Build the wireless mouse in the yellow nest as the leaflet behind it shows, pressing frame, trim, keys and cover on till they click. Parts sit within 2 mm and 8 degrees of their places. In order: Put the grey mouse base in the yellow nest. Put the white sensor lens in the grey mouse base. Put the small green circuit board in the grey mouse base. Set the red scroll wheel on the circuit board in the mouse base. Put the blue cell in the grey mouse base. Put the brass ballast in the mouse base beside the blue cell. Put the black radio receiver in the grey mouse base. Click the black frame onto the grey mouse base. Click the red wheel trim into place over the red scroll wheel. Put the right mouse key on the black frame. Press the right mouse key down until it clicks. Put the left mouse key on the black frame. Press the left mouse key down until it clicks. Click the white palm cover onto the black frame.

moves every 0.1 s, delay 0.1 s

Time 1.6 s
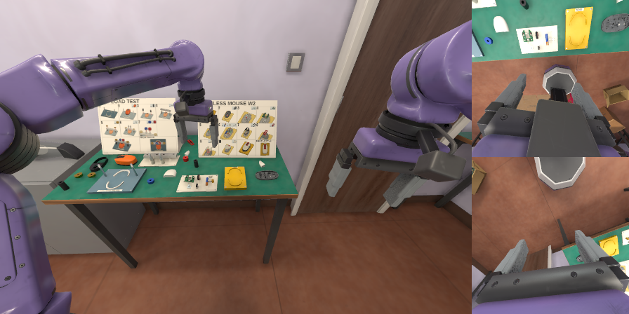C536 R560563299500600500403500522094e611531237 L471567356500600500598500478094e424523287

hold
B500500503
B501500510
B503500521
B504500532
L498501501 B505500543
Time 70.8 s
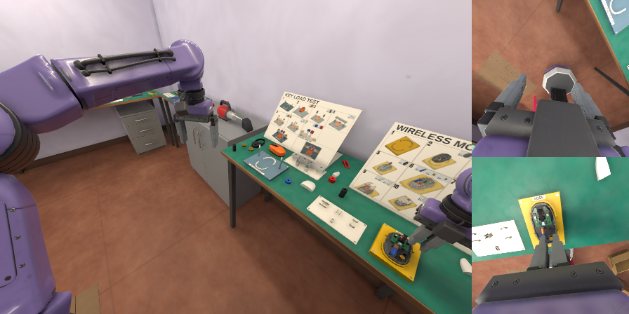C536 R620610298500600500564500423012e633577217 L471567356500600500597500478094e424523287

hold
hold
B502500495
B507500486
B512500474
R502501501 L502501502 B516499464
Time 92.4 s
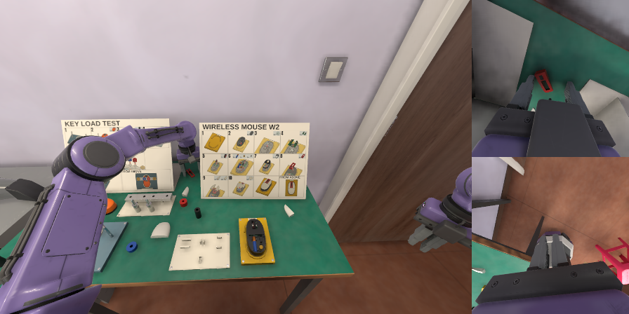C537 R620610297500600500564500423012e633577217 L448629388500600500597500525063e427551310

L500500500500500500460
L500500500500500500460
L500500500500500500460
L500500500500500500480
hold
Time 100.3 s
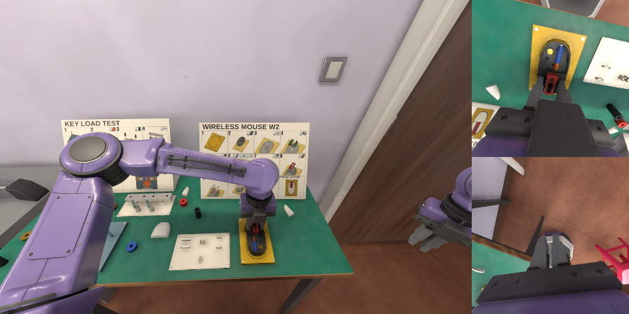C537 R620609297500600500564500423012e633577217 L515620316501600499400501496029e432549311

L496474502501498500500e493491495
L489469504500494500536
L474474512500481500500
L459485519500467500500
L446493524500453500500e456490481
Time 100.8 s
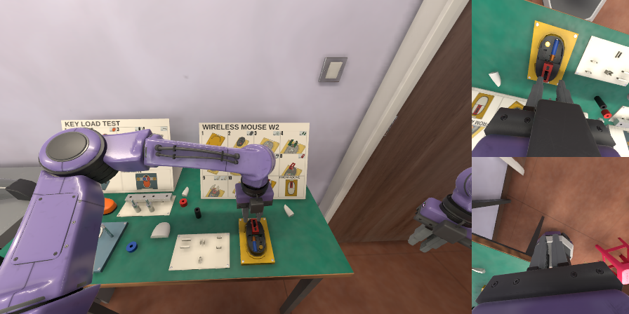C536 R620610297500600500564500423012e633577218 L510610319501600499401501485029e428546308

L440497527500446500500e454493478
L438498527500442501500e455495476
L438498527500441501500e458496475
L438498527499440501500e462497475
L438499528500440501500e465498475
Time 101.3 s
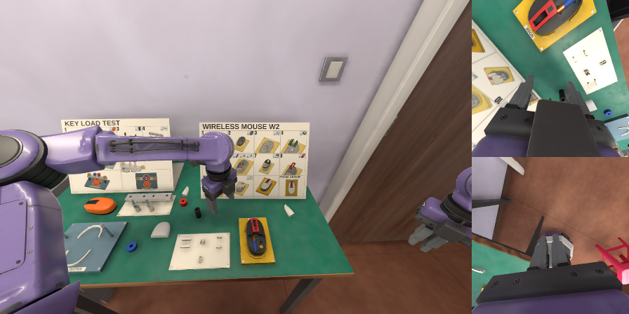C537 R620609297500600500564500423012e633577218 L486608330501600500439501421065e410542299

L437499529500440501500e469500476
L438500531500443501500e473502479
L441504539500455501500e480507488
L446510549500470501500e489511499
L456516556e501513510
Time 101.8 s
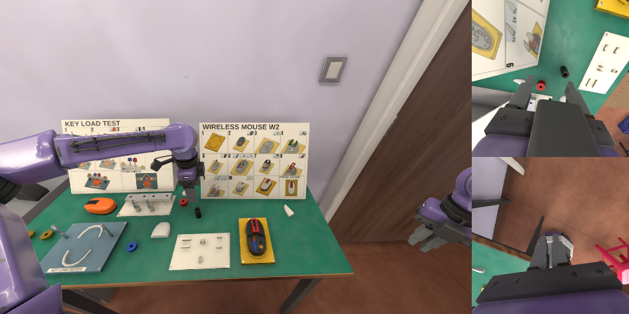C536 R620609298500600500564500423012e633577218 L461609343501600500511500401065e397543291

L467520556e509514518
L480521542500498501500
L489519526
L495514512
L498509505
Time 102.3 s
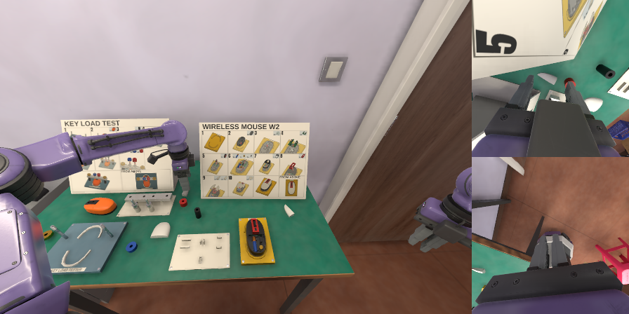C537 R620609297500600500564500423012e633577217 L451616360501600499521499402065e398548295

hold
hold
hold
hold
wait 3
L500508500500502500500
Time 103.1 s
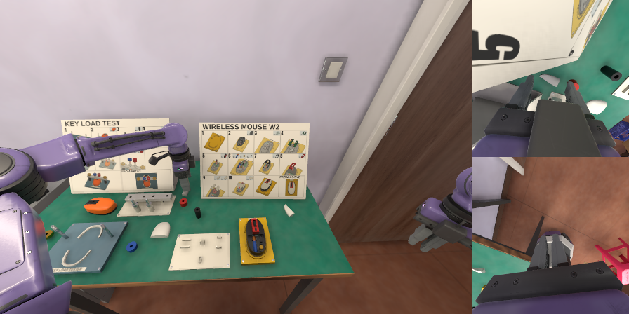C536 R620609297500600500564500423012e633577217 L450618361500600500520500402065e399549296

L499516500500504500500
L499525500500507500500
L498529500500508500500
L499526500
L499519500
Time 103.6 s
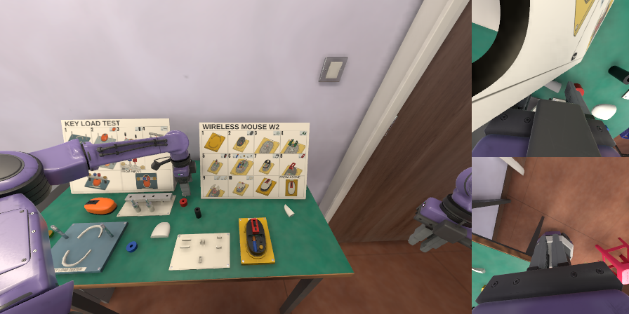C537 R620609297500600500564500423012e633577217 L450626361500600500513500401065e399551297

L500511500
hold
hold
L500500499500500500484
hold
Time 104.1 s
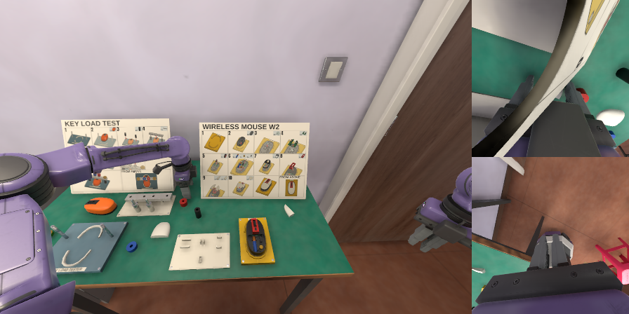C536 R620609297500600500564500423012e633577217 L450630361500600500512500401065e399553298

hold
hold
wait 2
L500493500
L500484500
L500470499e498492494
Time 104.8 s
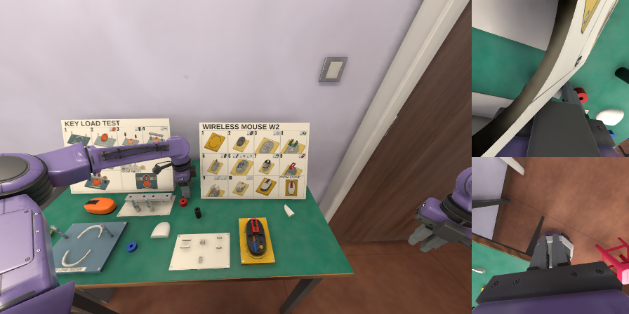C537 R620609297500600500564500423012e633577217 L450629361500600500512500401053e399553298

L502460495e498488491
L507458481e493486486
L514463465500499501500e491484482
L525471449500498501500
L537479441500496501500
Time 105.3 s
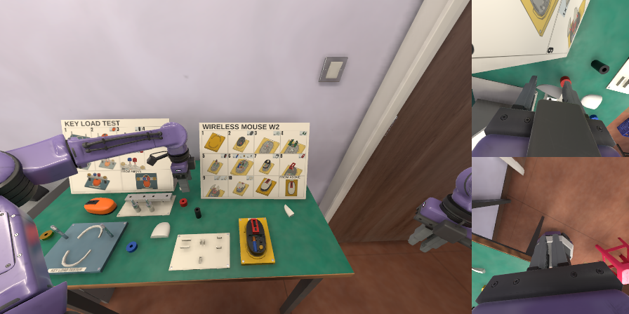C537 R620610297500600500564500423012e633577217 L453614354500600501512501401053e397548294

L553487445499495500500
L566494454499495500500e531474506
L574499462499495500500e544475514
L578502466499495500500e553477517
L580502468499495499500e559478516
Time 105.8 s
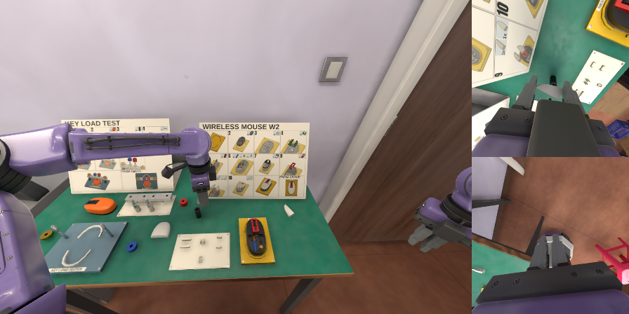C536 R620609297500600500564500423012e633577218 L476609335499600501519501402053e403538292

L581502468500495499500e564480514
L581502468500495499500e567484511
L580503469500495499500
L572505472
L560506476
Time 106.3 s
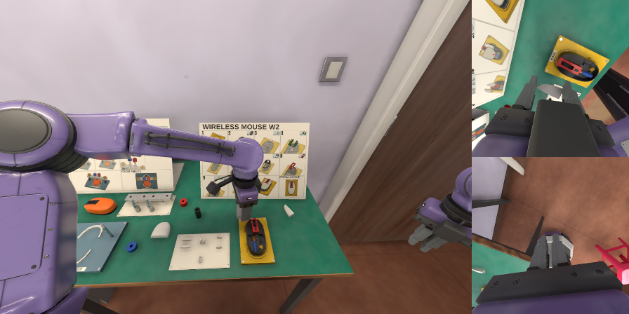C536 R620610297500600500564500423012e633577218 L508610322498600500526501403053e430530297

L541509483500499498500
L523512491
L511511496
L504508499
hold
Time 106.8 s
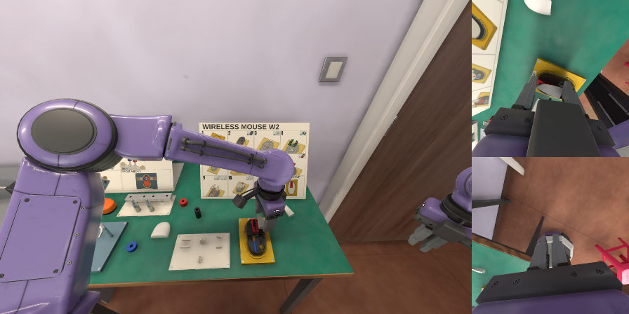C536 R620609297500600500564500423012e633577218 L521613317500600500527500404053e445529298

hold
hold
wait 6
L501505501499500500500
L501509501498500500500e501508507
L501512501
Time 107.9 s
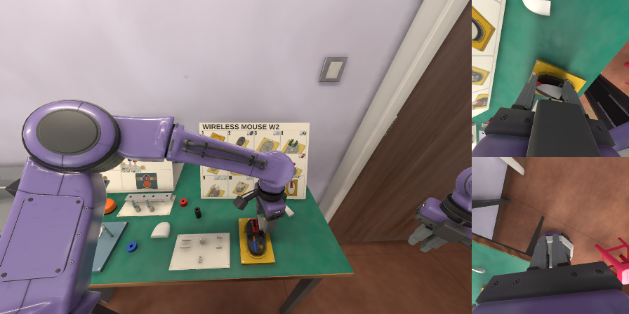C536 R620609297500600500564500423012e633577218 L522615317500600500527500404053e445530298

L501512501
L500511500
L500510500
hold
hold
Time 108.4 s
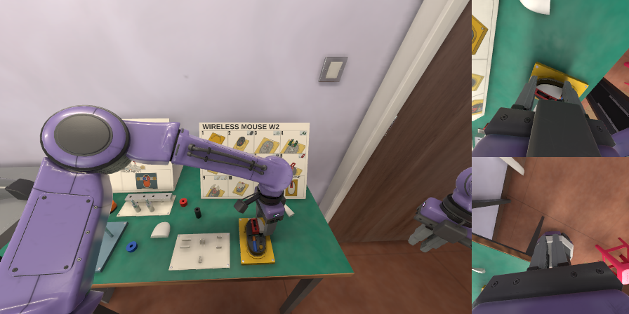C536 R620609297500600500564500423012e633577218 L522619317500600499527499404053e446533300

hold
L499501500500500500510
L499500500500500500509
hold
hold
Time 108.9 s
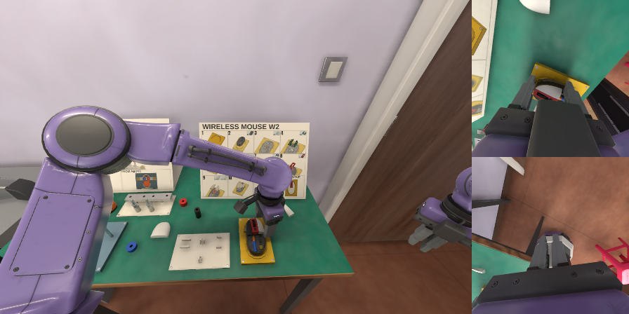C536 R620609297500600500564500423012e633577218 L522620317500600499527499404060e446533301

L500499500
L500494500
L500488501500501500500
L500488505500504500500
L500492509500508500500
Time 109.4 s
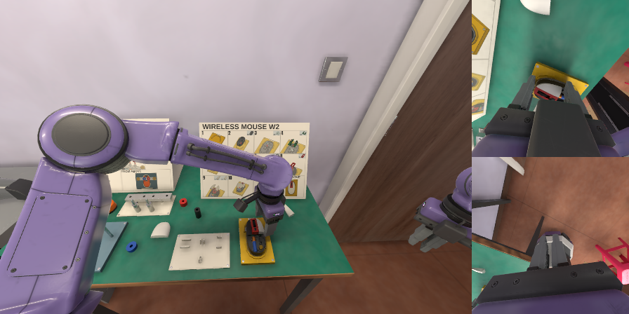C537 R620609297500600500564500423012e633577217 L522618318500600499526499403060e446532300

L500497512500511500500
L499499514501513500500
L499502515501513500500
L499504516501513500500
L499507512
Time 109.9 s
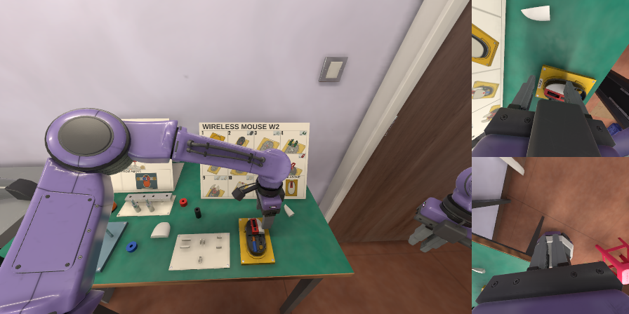C536 R620609297500600500564500423012e633577218 L522616323500600499511499401060e445534302

L499510507e500510507
L500511503500502500500
L500511501
L500511501
hold
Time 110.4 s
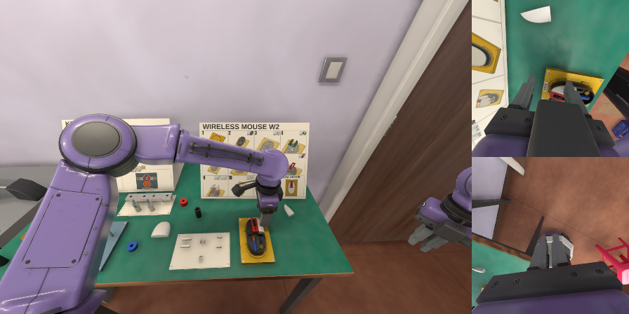C536 R620609298500600501564500423012e633577218 L522619326500600499504499400060e445538305

hold
hold
L500505501
L500500501
L500493501
L501487501
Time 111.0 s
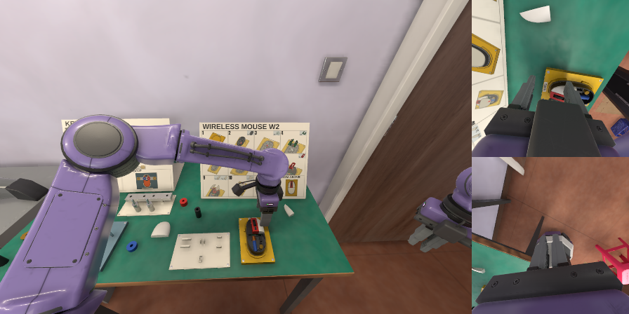C536 R620609298500600500564500423012e633577218 L522618325500600498504498400060e445538305

L507484504502499500500
L516484508502498500500
L534491516501496500500
L550497524500495500505e550519504
L558503527500494500500
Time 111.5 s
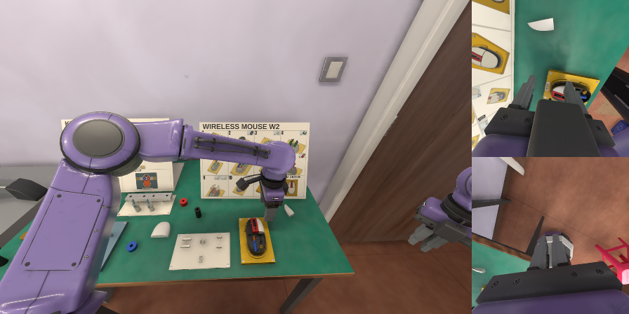C536 R620609298500600500564500423012e633577218 L526613328500600500506500400060e450536303

L555506526500495499500
L540510518
L523512510
L510511505
L503508503
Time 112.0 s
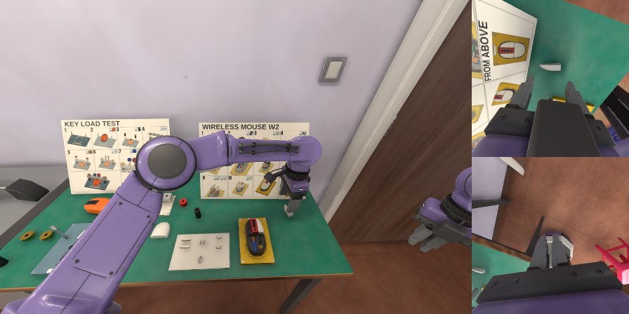C536 R620610297500600500564500423012e633577217 L545616336500600499512499401065e469547303

L501505501
hold
hold
hold
hold
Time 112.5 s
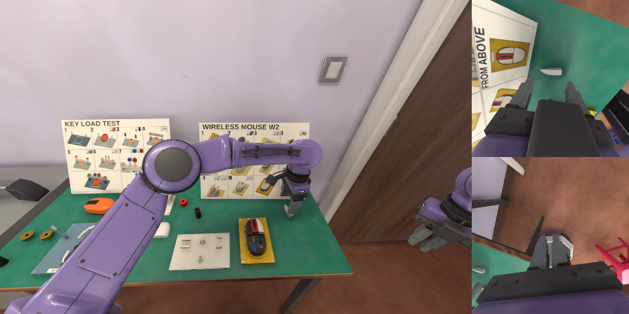C536 R620610297500600500564500423012e633577217 L546618337500600500512500401065e470548304

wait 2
L500507500
L500514500
L500524500
L500528501500499500500
L500526501
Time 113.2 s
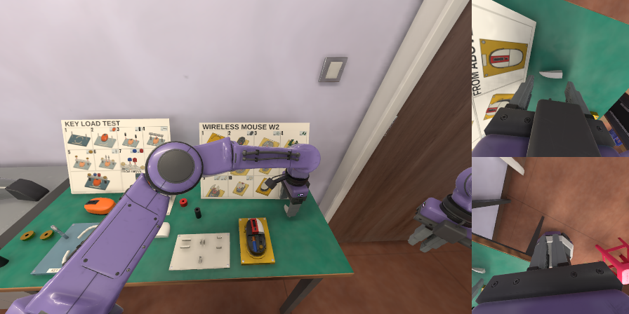C536 R620610297500600500564500423012e633577217 L546623337500600500512500401065e471550304

L500520500
hold
L500505500
hold
L500500500500500500485
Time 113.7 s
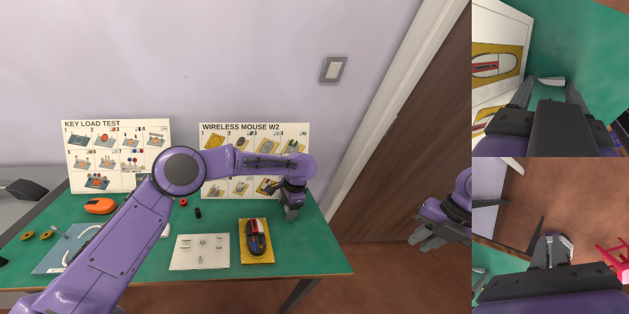C536 R620610297500600500564500423012e633577217 L546630337500600500513500401065e472553305

hold
L500500500
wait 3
L500493500e498500501
L500485500
L499470500
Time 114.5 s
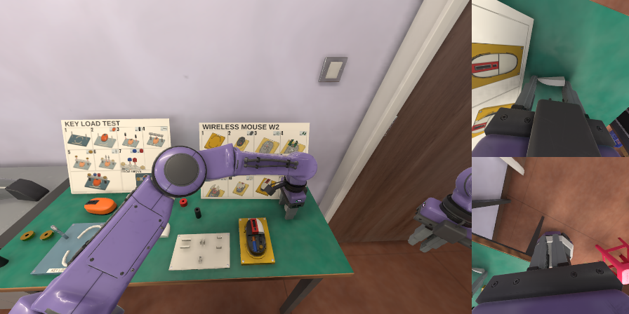C537 R620610297500600500564500423012e633577217 L546629337500600500513500401053e472553305

L497459498500501500500
L486459493500503500500
L473467485500507500500
L455481476500511500500e449470501
L441491469500515500500e435473502
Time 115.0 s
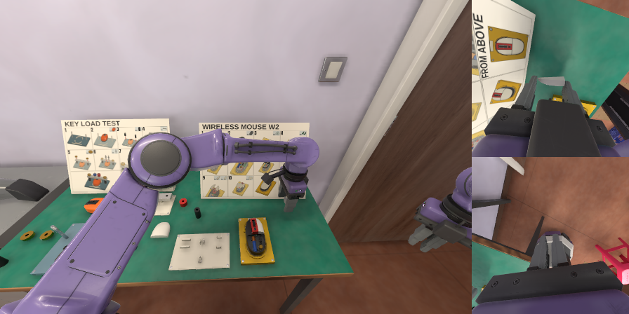C536 R620610297500600500564500423012e633577218 L541615335500600500508500400053e466545304

L432498464500518501500e427478500
L431500463500519501500e428483497
L440501467499516501500
L451502473499513501500
L466502481
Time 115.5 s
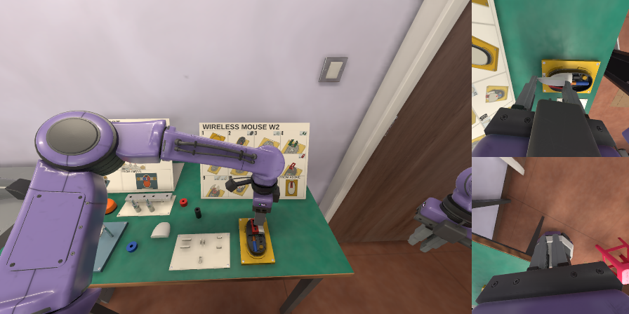C536 R620609298500600500564500423012e633577218 L516614321500600501485501401053e439536303

L478502488
L488501494
L494500497
L497500498500501500500
hold
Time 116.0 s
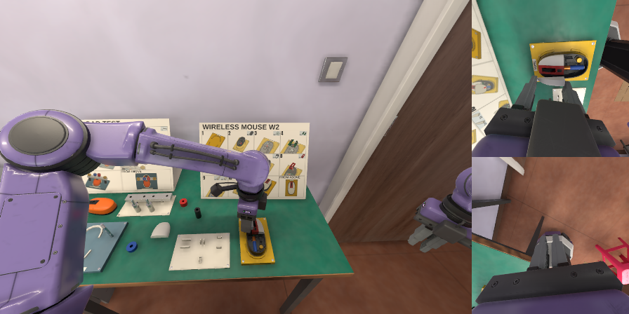C536 R620610297500600500564500423012e633577217 L508614317500600500480500402053e430535301

hold
L500500500
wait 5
L499505499500498500500
L498509499500497500500
L498512499500497500500
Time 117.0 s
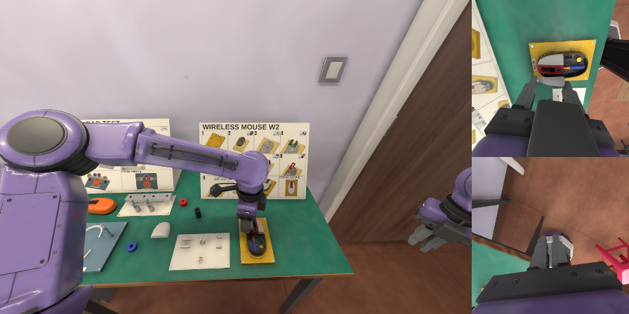C536 R620610297500600500564500423012e633577217 L508615317500600500481500402053e429535301

L498512499
L499511499
L500510500
hold
hold
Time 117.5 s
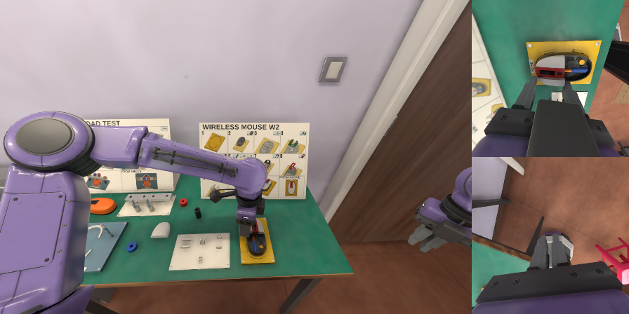C536 R620610297500600500564500423012e633577217 L508619317500600500483500402053e430536302

L500501500
hold
hold
L500500500500500500507
hold
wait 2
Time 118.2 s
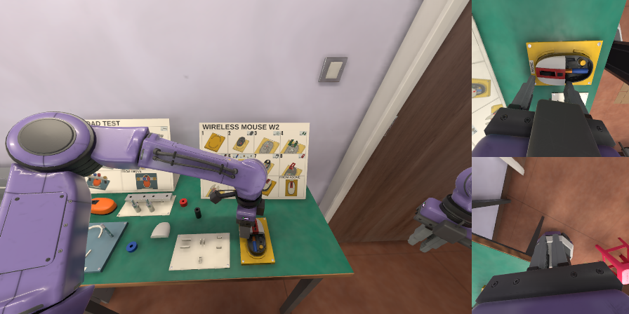C536 R620610297500600500564500423012e633577217 L508620317500600501483501402060e430536302

L500496500
L500490500e498499499
L500488502500497500500e497498498
L499490507500493500500
L499495511500490500500
L498498513500488500500
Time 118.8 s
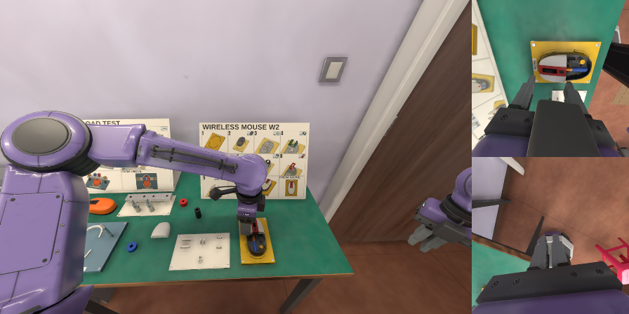C536 R620610297500600500564500423012e633577218 L508616318500600501487501401060e430535302

L499500514500487500500
L498503516500486500500
L499506514500489500500
L499509510500493500500
L499511504
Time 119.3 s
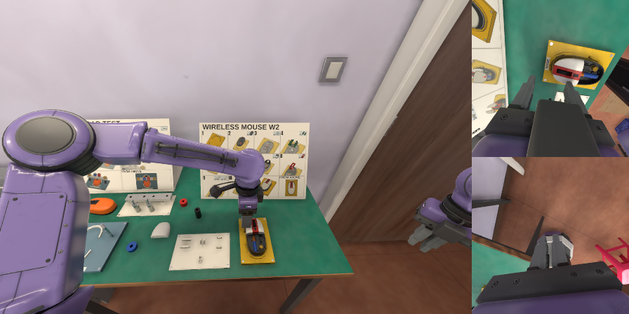C536 R620610297500600500564500423012e633577217 L507617324500600500504500400060e431535302

L499512502
L499512501
hold
hold
hold
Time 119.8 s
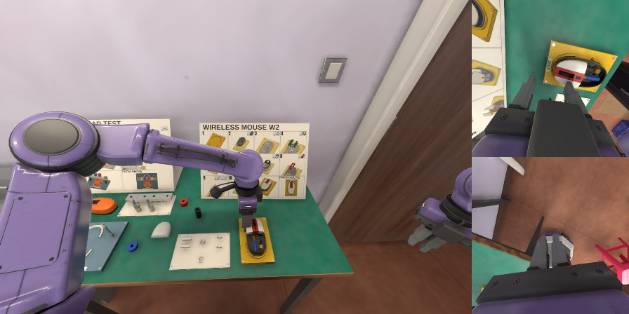C536 R620610298500600501564500423012e633577218 L507619325501600499506499400060e431536303

hold
L499505501
L499500501
L499493501e500496497
L498486501502499501500
L490482500501497501500
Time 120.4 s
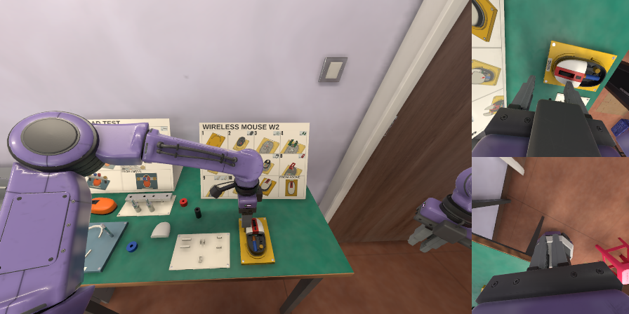C536 R620610297500600500564500423012e633577218 L507618324501600499506499400060e431536302

L478483499501492500500
L457488498501478501500
L440492497501463500510e451488471
L427494496500450500500e443489463
L421495495500444500500e441493457
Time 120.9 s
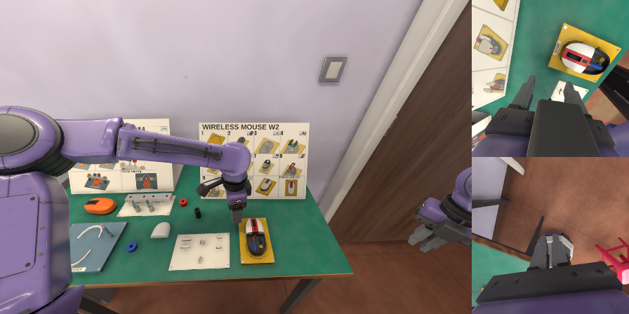C537 R620610297500600500564500423012e633577217 L496612324500600500526500403060e421532296

L419496494499441500500e440501454
L418499494499440501500e434519458
L418502494499440501500e428541462
L419506494500441501500e427563466
L424509494500449501500e431587471
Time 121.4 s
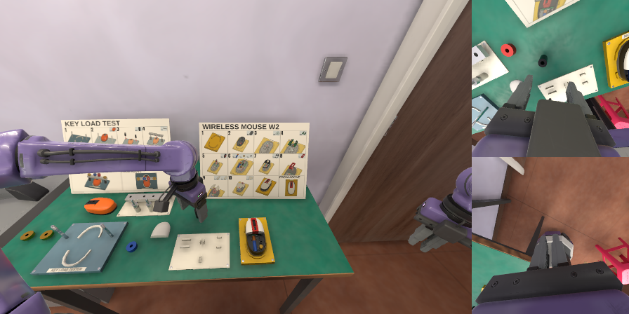C536 R620610298500600500564501423012e633577218 L463611322501600500588500452070e394535279

L433511495500460501500e443607477
L452514497500475501500e464597486
L470516499e483569492
L485514500e494535496
L494510500e498515499
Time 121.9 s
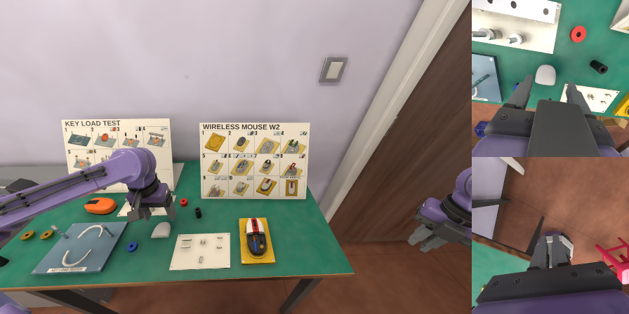C537 R620609297500600500564500423012e634577217 L439615321501600500600499503070e373572270

hold
hold
hold
hold
hold
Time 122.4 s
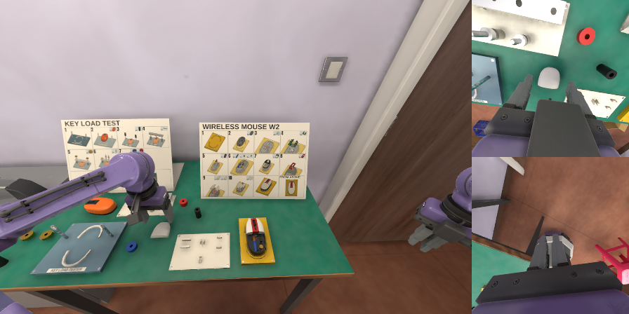C536 R620609297500600500564500423012e633577217 L437618321500600500600500504070e372575269

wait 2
L500507500
L500515500
L500525500
L500529500
L500526500
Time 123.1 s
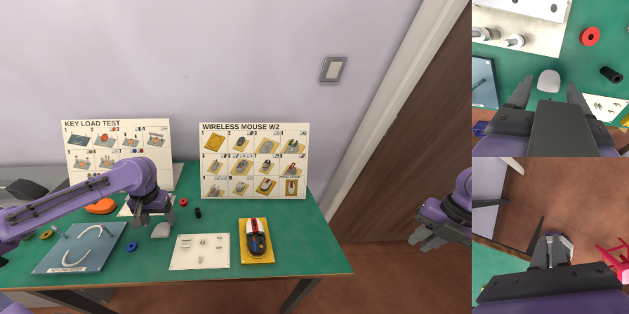C536 R620609297500600500564500423012e633577218 L437623321500600500600500504070e372577269

L500519499
L500511499500500500500
hold
hold
L500500500500500500474
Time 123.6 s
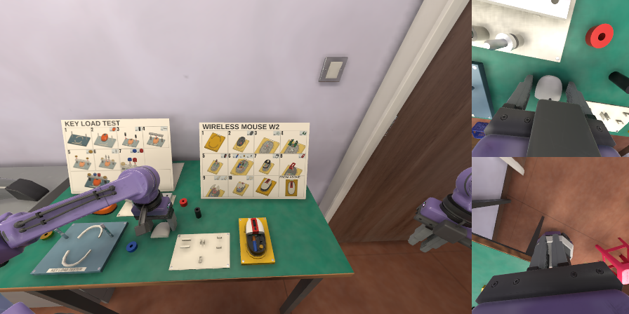C536 R620609297500600500564500423012e633577218 L437629320500600500600500504070e372580269

hold
hold
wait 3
L500492500
L500483500
L502467500
